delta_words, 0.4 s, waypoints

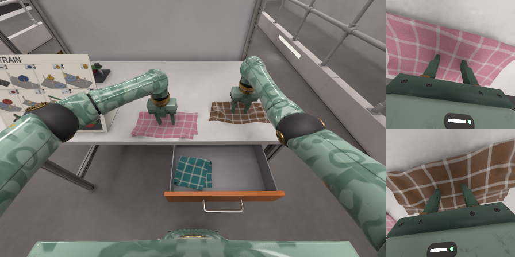R 223 483 491, 2 100 -1, 100 -2 0, 50. L -120 483 417, 1 100 0, 100 -1 0, 50. Base. Head 0 52. Camera 1348, 0 79 62, 100 0 0

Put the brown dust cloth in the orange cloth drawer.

R down 4 tipaway 0 close 3 L down 4 near 1 tipaway 0 close 3 B500500500
